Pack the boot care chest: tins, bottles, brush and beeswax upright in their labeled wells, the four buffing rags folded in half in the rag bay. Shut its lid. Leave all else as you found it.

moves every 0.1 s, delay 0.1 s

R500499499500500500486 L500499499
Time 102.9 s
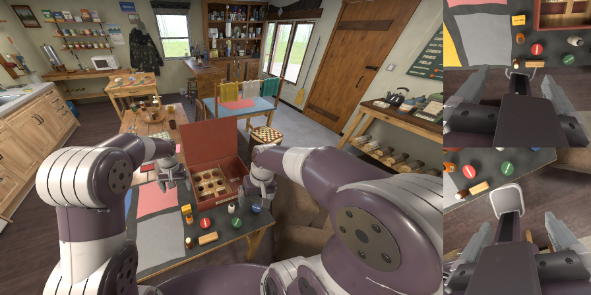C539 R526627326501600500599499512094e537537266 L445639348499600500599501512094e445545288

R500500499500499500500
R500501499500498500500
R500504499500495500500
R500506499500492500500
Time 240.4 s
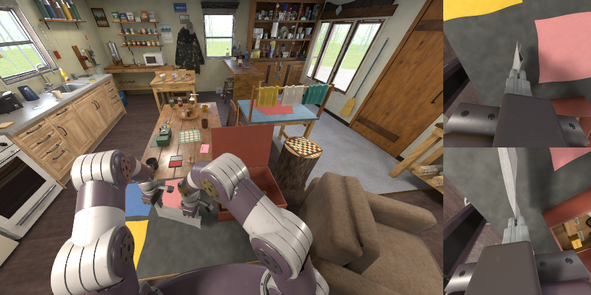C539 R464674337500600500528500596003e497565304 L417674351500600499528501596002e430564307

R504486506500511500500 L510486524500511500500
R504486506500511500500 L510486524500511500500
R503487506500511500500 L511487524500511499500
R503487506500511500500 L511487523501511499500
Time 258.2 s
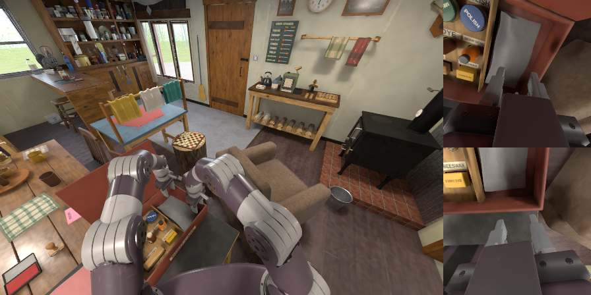C539 R470682353500600500538500592043e500573314 L424682371500600500538500592043e435577319

R541499513500484500500 L532499486500484500500
R539499513500484500500 L533499486500484500500
R538499513501484499500 L533499486500484500500
R537499514501484499500 L534499486500484500500
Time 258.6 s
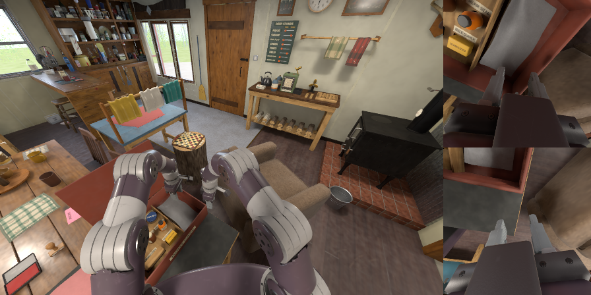C539 R486682358499600500515500599043e509571318 L438682366500600500515500599043e442573316

R535499514500484499500 L534499486499484499500
R529500512500486500500 L530499487499486499500
R523500509501489500500 L523499490500489500500
R515499506501493499500 L515499494500493500500
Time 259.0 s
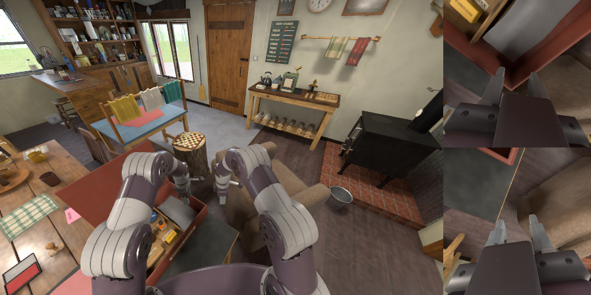C539 R500682364499600500493500600043e516571321 L450682360500600500493500600043e449571314

R508498503500496499500 L509499495500496499500
R503499501 L504499497
hold
R500499499 L500499499
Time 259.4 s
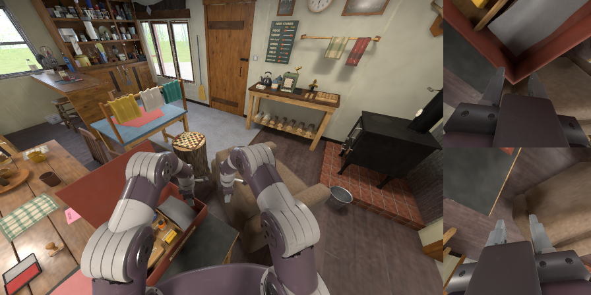C539 R503682365500600500488500599043e517572322 L454681359500600500488500599043e450571314

hold
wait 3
L499500499
hold
hold
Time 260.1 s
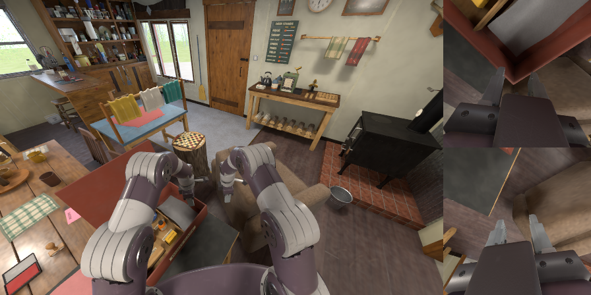C539 R503682365500600500488500599043e517572322 L454682359501600500488500599043e450571314

hold
B499501502
B497505510
B494510520
L498499498500500500500 B491516531
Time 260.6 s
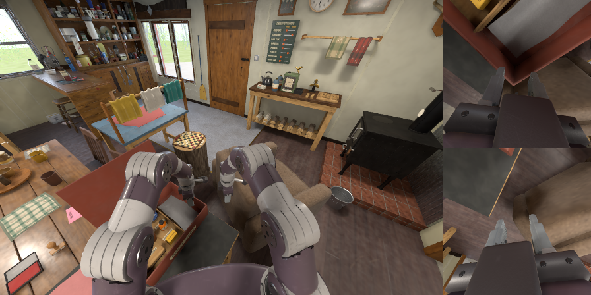C539 R502682365500600500488500599043e515571321 L453682359500600500488500599043e447571312

B488521542
B485526551
B482530559
R500499498 B479533567
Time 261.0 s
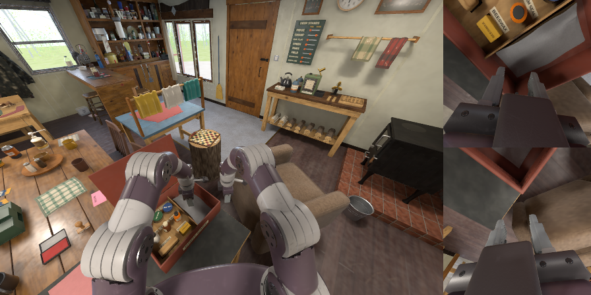C539 R503682365500600500488500599043e513571320 L454682359500600500488500599043e446571311

B477536573
B476538577
B475539580
L500499499 B474540582
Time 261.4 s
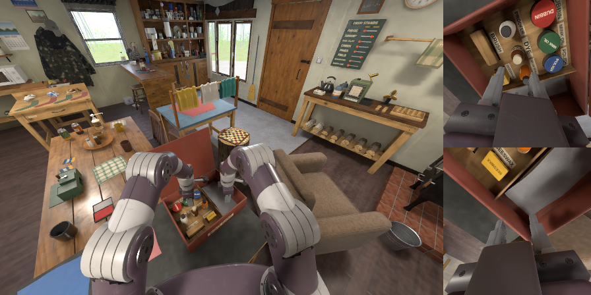C539 R503682365500600500488500599043e513571320 L454682359500600500488500599043e446571310

B474540582
B475539580
B476538577
B478535572
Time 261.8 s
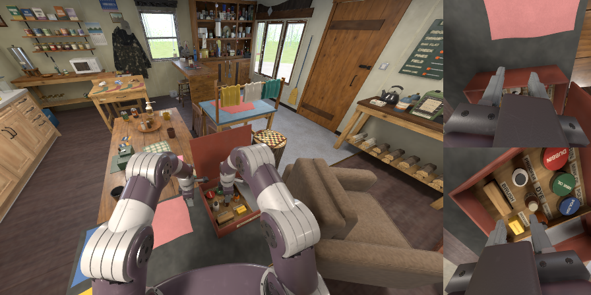C539 R503682365500600500488500599043e514571321 L454682359501600500488500599043e447571311

B480533566
B482529559
B485525551
B488521542
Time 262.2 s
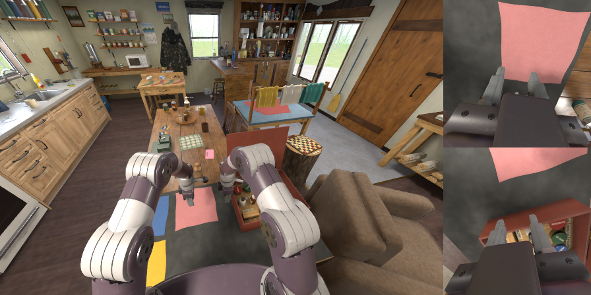C539 R504682365500600500488500599043e516572321 L454682359501600500488500599043e449571312

B491516531
B494510520
B497505510
hold
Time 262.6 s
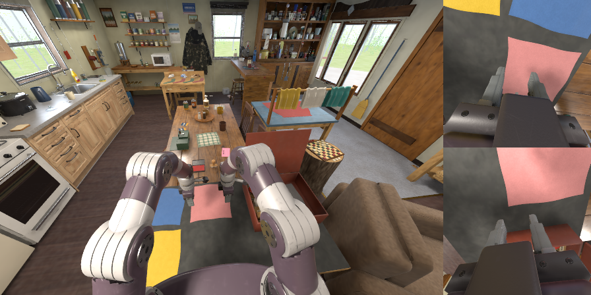C539 R504682365500600500488500599043e518572322 L454682360501600500488500599043e451571314

hold
hold
hold
hold
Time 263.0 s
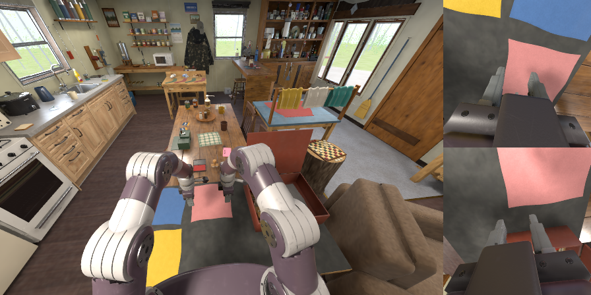C539 R503682365500600500488500599043e517571321 L454682359500600500488500599043e450571314

R500501501 L500501501
R500505504 L500505504
R501509508 L500510508
R501514511 L500513512
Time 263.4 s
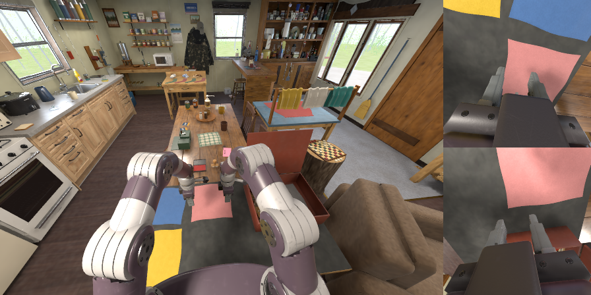C539 R503683367500600500488500599043e517574324 L454683361500600500488500599043e450574316

R500519516 L501519517
R500523519 L501523521
R500525522501501500500 L500525522501501500500
R500526522 L500526522
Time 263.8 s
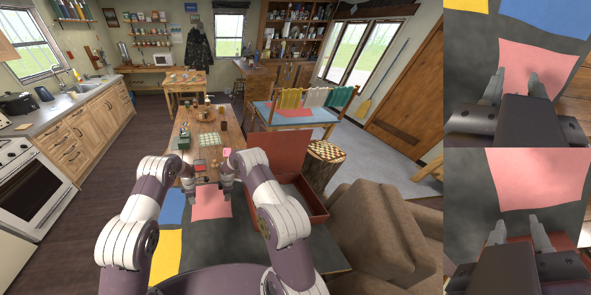C539 R503692374500600499488501599043e516584330 L454692368500600499488501599043e450585322

R500526521 L501525523
R500525521 L501525522
R501526521 L500526521501501500500
R501528518501501500500 L500528518
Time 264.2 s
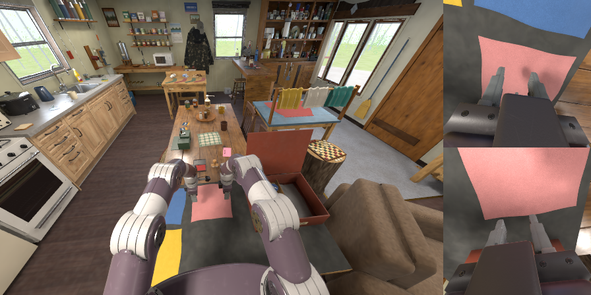C539 R503703383500600499489501599043e516599336 L454703378500600499489501599043e451600328

R500530512 L501530513
R500531507 L501531508
R500527503 L500527503
R500521500 L500522499
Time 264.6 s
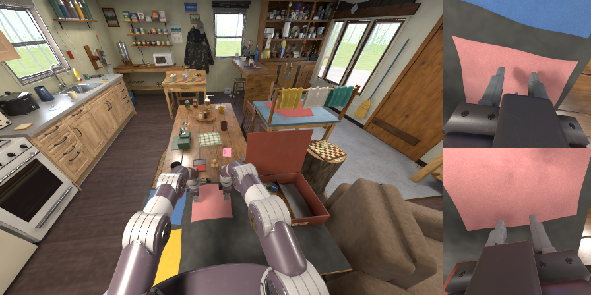C539 R504716388501600499490501599043e516613338 L454716383500600499490501599043e451614330

R500514499 L500514499
R500508499 L500508499
R500503499 L500503499
hold
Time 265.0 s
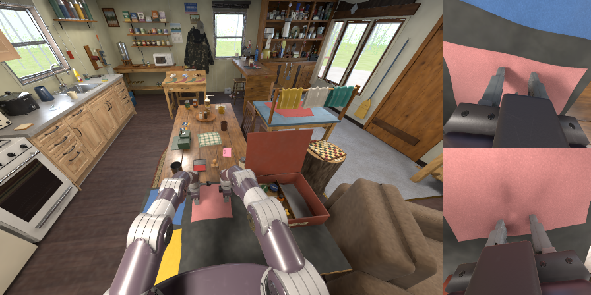C539 R504722388500600500490500599043e516617339 L454722383500600500490500599043e451618331

hold
L500499499
R500500499 L500500499
R500501499 L500501499
R500501499 L500501499
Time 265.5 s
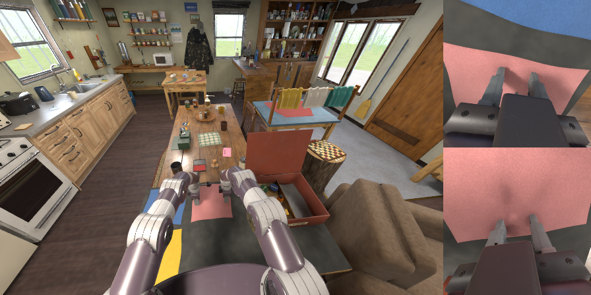C539 R504723388500600500490500599043e516617339 L454723383500600500490500599043e451619331

R500501499 L500501499
R500501498 L500501499
R500501498 L500501499
hold
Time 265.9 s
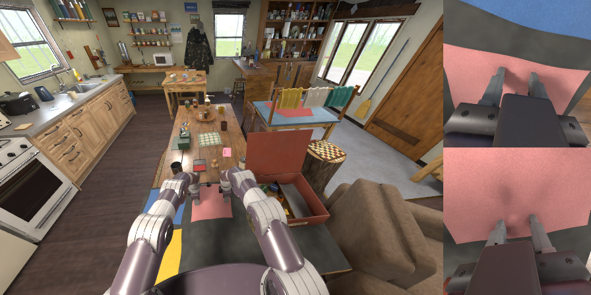C539 R504723388500600500490500599043e516618339 L454724383500600500490500599043e451620331

L500500498
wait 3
R500501498 L500500499
L500501499
L500501499
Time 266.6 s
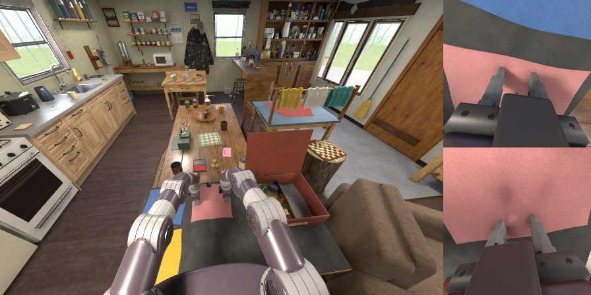C539 R504723389500600500490500599043e516618339 L454724383500600500490500599043e451620331

L500502499
hold
R500502499 L500501499
hold
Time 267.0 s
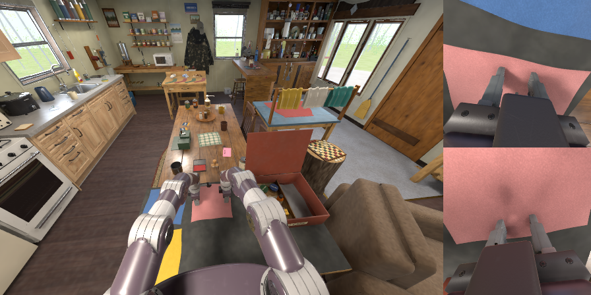C539 R504723389501600500490500599043e516618339 L454724384500600500490500599043e451621331

hold
hold
R500501498500500501490 L500501499500500500490
R500501498500500501490 L500501499500500500490
R500501499500500500490 L500501498500500500490
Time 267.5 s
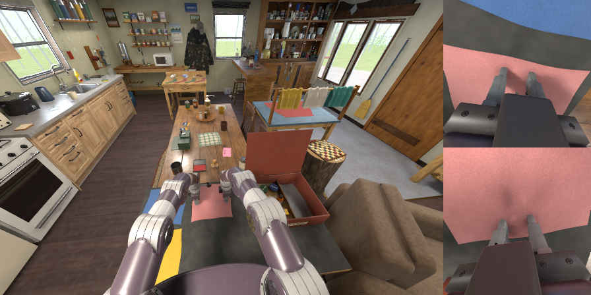C539 R504723389500600500490500599033e516618339 L454724384500600500490500599034e451621331

R500501499500500500490 L500501498500500500490
R500501499500500500490 L500501498500500500490
R500501499500500500490 L500501499500500499490
R500502498500500500492 L500501499500500499492
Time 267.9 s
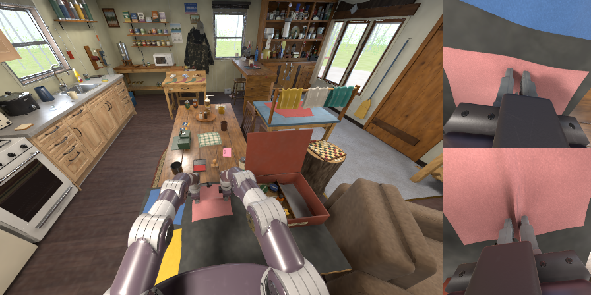C539 R504723389500600500490500599014e516618339 L454724384500600500490500599015e451620331

R501502498500500500493 L500501499500500500493
R501501497
R501501498499500500495 L500501498500500500495
hold
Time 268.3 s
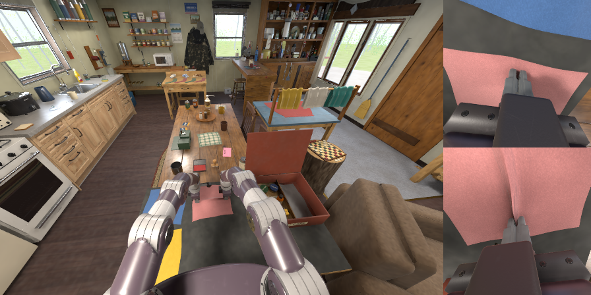C539 R504723389500600500490500600002e516618339 L454724384500600501489499599000e451620331

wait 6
R501502498
hold
hold
L500499498
L500496498
L500493499
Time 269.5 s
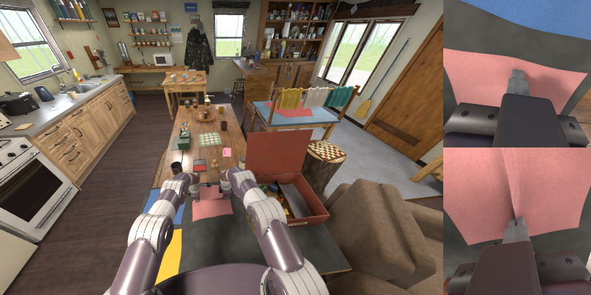C539 R504723389500600500490500600002e516618339 L454724383500600501490499599000e451620331

L501492499
L501494499
hold
hold
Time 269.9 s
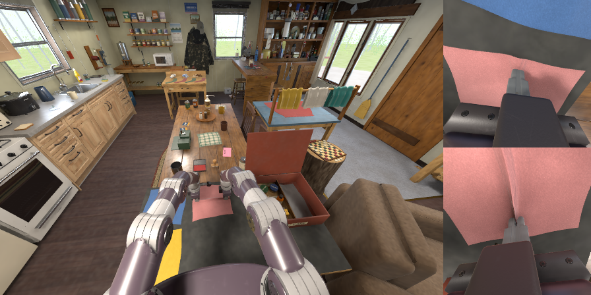C539 R504723389500600500490500600002e516618339 L454722383500600500490500599000e451618331

hold
L500501500500500500540
L500503500500500500540
L500504500500500500540
L500503501500500500515
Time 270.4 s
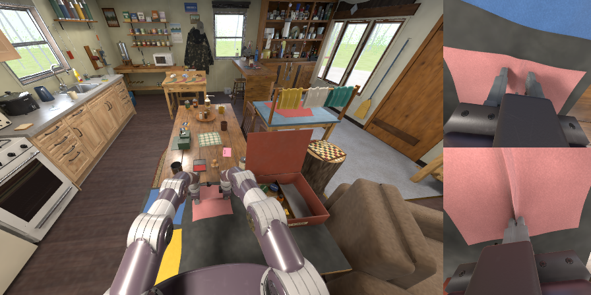C539 R504723389500600500490500600002e516618339 L454723383500600500490500599042e451619331

hold
hold
hold
hold
L500501499
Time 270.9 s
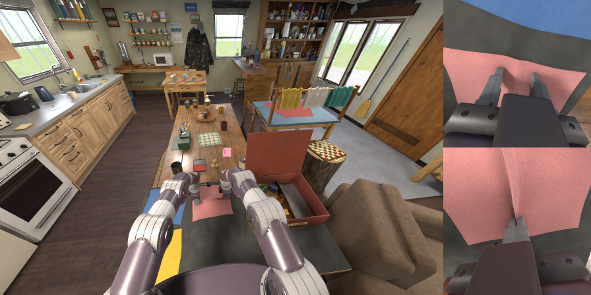C539 R504723389500600500490500600002e516618339 L454723384500600500490500599049e451620331

L500502499
L500503499
L500503499
hold
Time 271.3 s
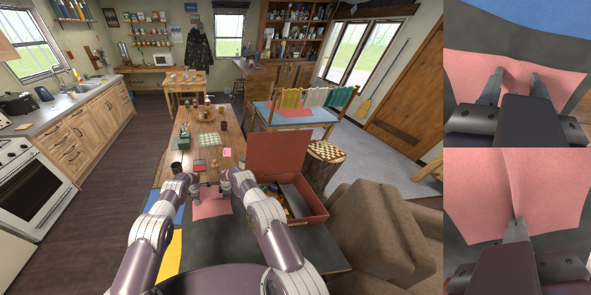C539 R504723389500600500490500600002e516618340 L454724384500600500489500599048e451621331

L500503499
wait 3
L500502499
hold
hold
L500502499500500500490
L500502499500500500490
L500503499500500500490
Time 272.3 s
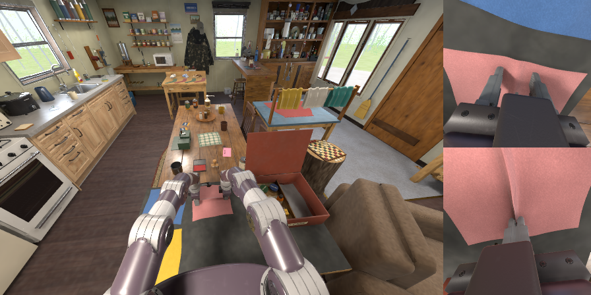C539 R504723389500600500490500600002e516618340 L454724384500600500489499599039e451621331

L500503498500500499490
L500502498499501499490
L500502498499500500490
L500503498500500500490
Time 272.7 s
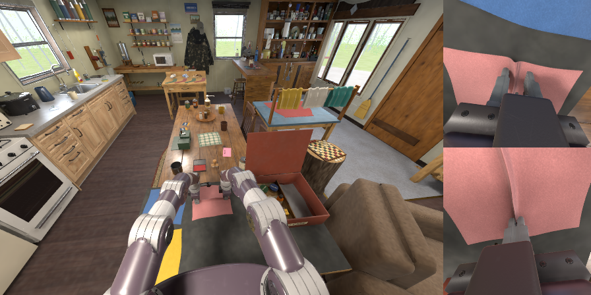C539 R504723389500600500490500600002e516618339 L454724384500600500490500599020e451621331

L500503497500500500490
L500503497499500500491
L500503497499500500495
L500503497500500500495
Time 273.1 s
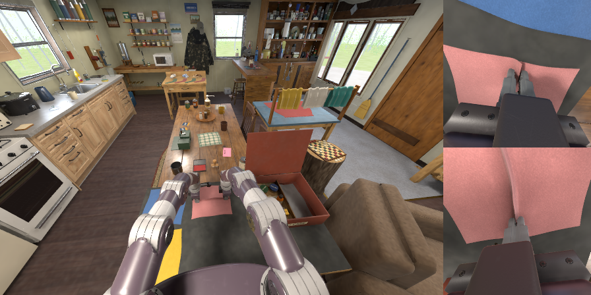C539 R504723389500600500490500600002e516618339 L454724384500600500490500599007e451621331

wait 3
L500502498
hold
L500503499
hold
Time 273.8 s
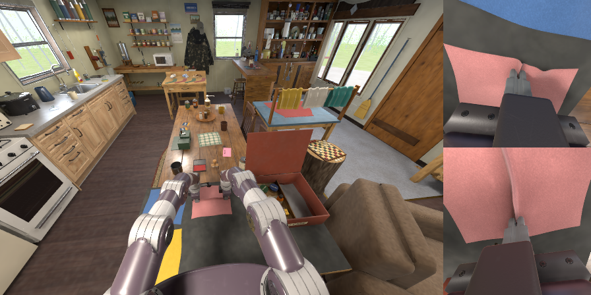C539 R504723389500600500490500600002e516618340 L454724384500600500490500599003e451621331

hold
L500502499
hold
hold
hold
L500503499
hold
hold
L500502499
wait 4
L500503499
hold
hold
L500502499
hold
hold
hold
L500503499
hold
L500502499
hold
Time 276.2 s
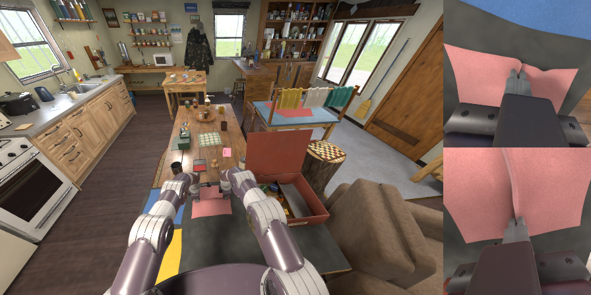C539 R504723389500600500490500600002e516619340 L454724384499600500490500599003e451621331

hold
hold
L500503499
hold
hold
L500502499
hold
hold
hold
L500503499
hold
L500502499
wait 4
R501499498 L500500499
R501495498 L500496499
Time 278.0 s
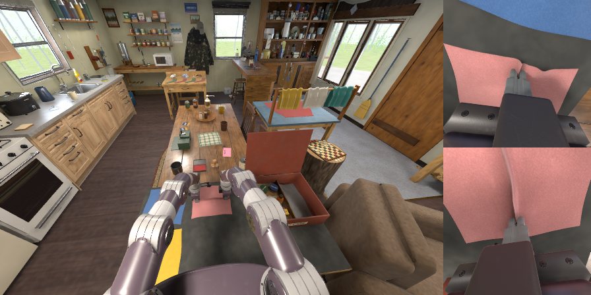C539 R504723389500600500490500600002e516618339 L454724384500600500490500599003e451621331

R500489499 L500489499
R500482499 L500482498
R500475498 L500475497
R500470498 L500469498
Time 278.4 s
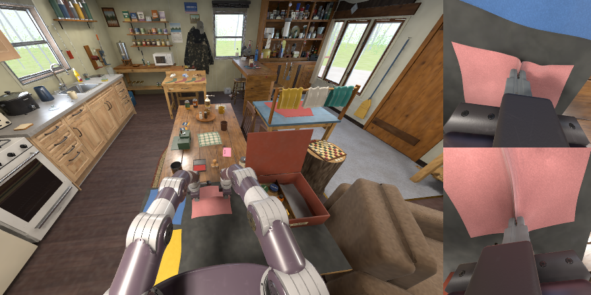C539 R504717388500600500490500600002e516611338 L454717383500600501490499599003e451614330

R500468498 L500467499
R500468499 L500467499499500499500
R500468500 L500467499
R500468499 L500467499
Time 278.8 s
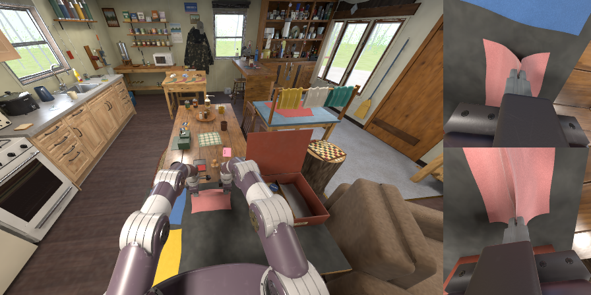C539 R504703388500600500490500600002e517600337 L454704383501600500490500599003e450602329

R499468498 L499468498
R498469496 L498468496500501500500
R496471492500502500500 L495470495500503500500
R493474487500504500500 L492474494499504500500
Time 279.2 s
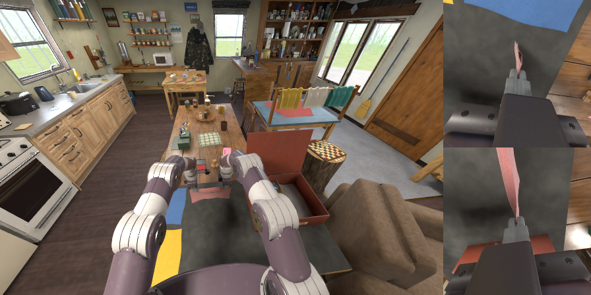C539 R503691387500600500491500600002e517590334 L453691383501600500492500600003e449591326

R490478481499507500500 L489478494499507500500
R488482477499509500500 L487482494500510500500
R486485475499510500500 L486485493500510500500
R486487473499511500500 L486487491500510500500
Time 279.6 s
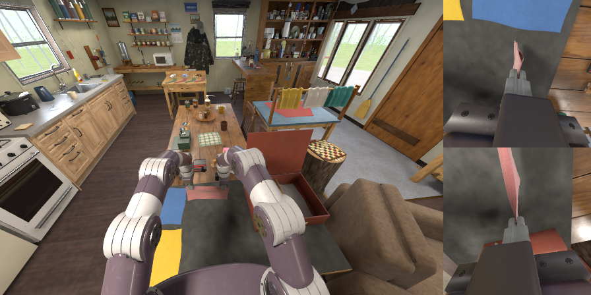C539 R498683379500600500503500600002e515580328 L448683380501600500504500600003e447584324

R485488473500511500500 L486488491500510500500
R485488474500510500500 L486488491500510500500
R484488474499510500500 L486488491500510500500
R484488474499510500500 L486488491500510501500
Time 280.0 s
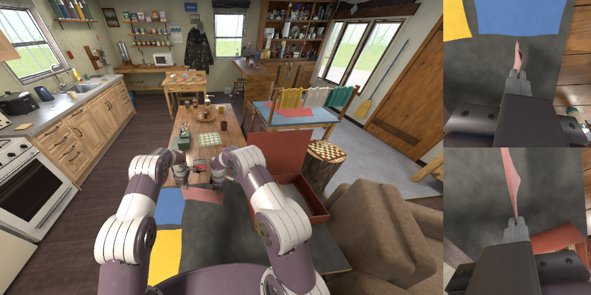C539 R491678368500600500518500598002e511573321 L442678377501600500519500598003e443579321

R484489474499509500500 L487488491500509501500
R485489475499509500500 L488488491499509500500
R484488475499510500500 L488488491500510500500
R483488474500510500500 L487488491500510500500
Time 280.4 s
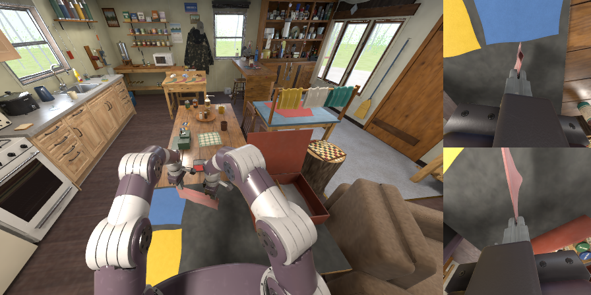C539 R484673358500600500532500595002e508567314 L437673374501600500532500595003e440574318

R483488474500510500500 L488488491500510501500
R483488474499510500500 L489487491500510501500
R484489475499510500500 L489488491500509500500
R484489476499509500500 L489489492500509500500
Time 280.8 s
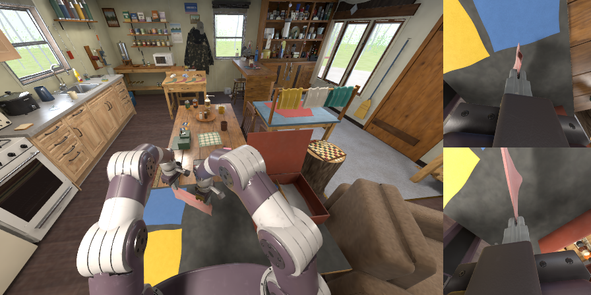C539 R476668348500600501545500589002e505562307 L432669370501600499546500589003e438570315

R486491480499508500500 L491490493500508501500
R490493484499506500500 L493491494500506501500
R494495489499504500500 L496493497500504500500
R497497492499502499500 L498496498
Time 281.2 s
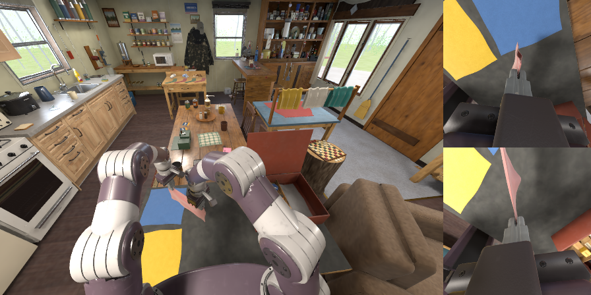C539 R470665342499600500553500585002e504560302 L429665368501600499554500584003e437567312

hold
R501500498 L499499500501500501500
hold
R502500498500501500500
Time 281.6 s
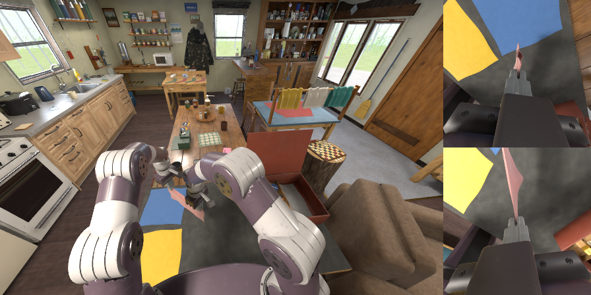C539 R470665341500600500554500584002e504560302 L428665367501600499555500584003e436567312

hold
hold
hold
hold
B501497495
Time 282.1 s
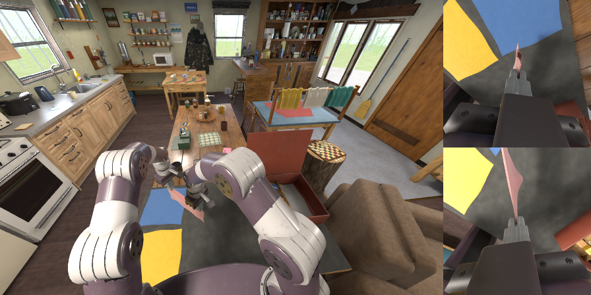C539 R470664341499600500555500584002e504560302 L428665367501600499555500584003e436567312

B504492485
L502498501 B507487474
L504498503500500501500 B510482464
B512476454
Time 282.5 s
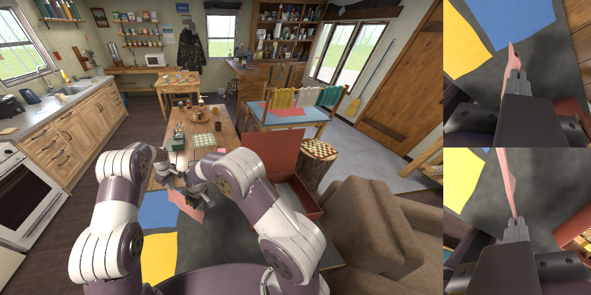C539 R470664341500600500555500584002e505560303 L429665368501600499555500584003e437567313

L502499501 B514471445
B515468438
B517464431
B518461426
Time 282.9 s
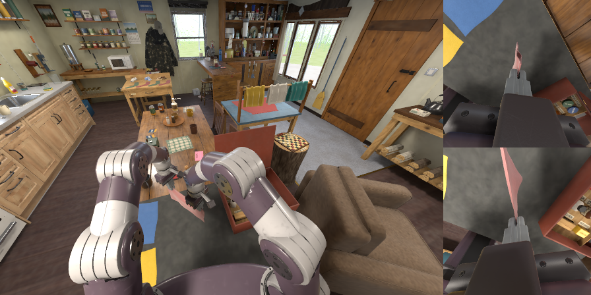C539 R470665341499600500555500584002e504560302 L429665367501600499555500584003e437567312

B519459421
B519458419
B519457418
B519457419
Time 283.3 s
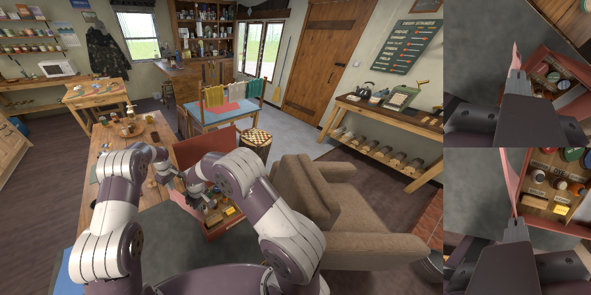C539 R470665340499600500555500584002e504560301 L429665367501600499555501584003e437567311

B519459421
B518461425
B517463430
B515467436
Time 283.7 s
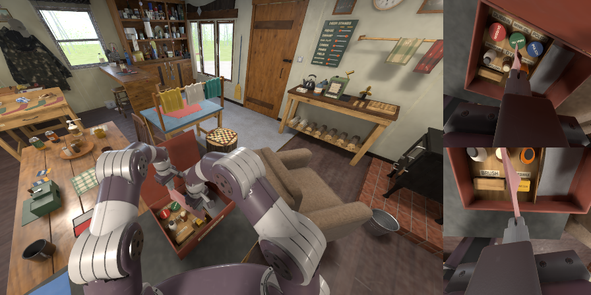C539 R470665340499600500555500584002e503560301 L428665367501600499555501584003e436567311

B514471443
B512475451
B510480461
B507485471
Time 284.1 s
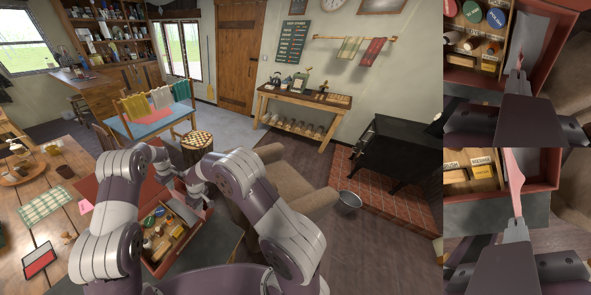C539 R469665340499600500555500584002e503560301 L428665367500600499555501584003e436567311

B505491482
hold
hold
hold
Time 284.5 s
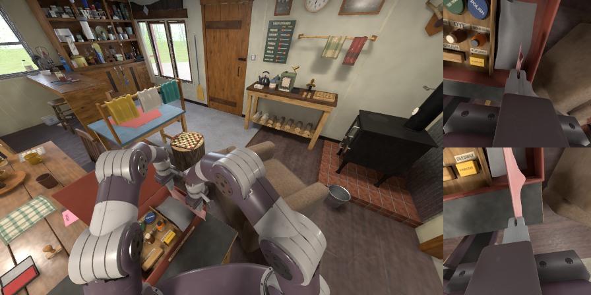C539 R470664340499600500555500584002e503560301 L428665367501600499555501584003e436567311

hold
L501499501
hold
hold
